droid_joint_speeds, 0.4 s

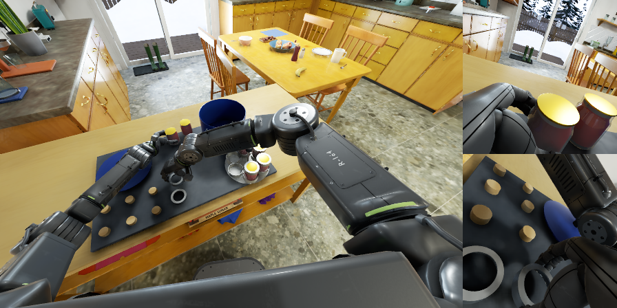R joints 83 1 -113 79 88 -29 0, 459 167 41, 0 0 -100, 18 98 0, 49, tips 13 9 105, 20 71 105, 5 72 105, -9 35 48, -18 35 43. L joints 38 36 -49 72 23 -16 101, 685 206 44, 48 -72 -50, -83 -55 0, 47, tips 13 -9 104, 20 -69 105, 5 -69 105, -8 -36 47, -18 -35 43. Torso joints 723. Base. Camera 129 -7 586, 61 -8 -79, -12 -99 0

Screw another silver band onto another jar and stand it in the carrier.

[0.01, 0.41, 0.38, 0.23, 0.60, -0.48, -1.18, 0.57, 0.000, 0.000, 0.000, 0.000, 0.000, 0.000, 0.000, 0.000, 0.000, 0.000, 0.000, 0.000, 0.000, 0.000, 0.000, -0.10, 0.24, -0.05, 0.61, 0.04, -0.20, 0.05, 0.60, 0.000, 0.000, 0.000, 0.000, 0.000, 0.000, 0.000, 0.000, 0.000, 0.000, 0.000, 0.000, 0.000, 0.000, 0.000, -0.007, 0.000, 0.000, 0.000]
